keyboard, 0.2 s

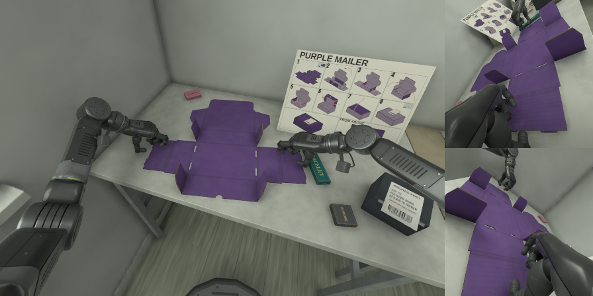R 229 523 417, -24 96 14, -82 -27 50, 30, tips 16 16 107, 16 78 107, 6 43 74, -10 40 66, -21 39 60. L -253 527 466, 6 100 2, -94 7 -32, 29, tips 16 -16 107, 16 -78 107, 6 -44 74, -10 -40 66, -21 -39 59. Base. Head 3 44. Camera 544, 0 75 67, 100 0 0

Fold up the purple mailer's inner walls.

R> f1 w1 i3 j4 x1 L> f2 x1
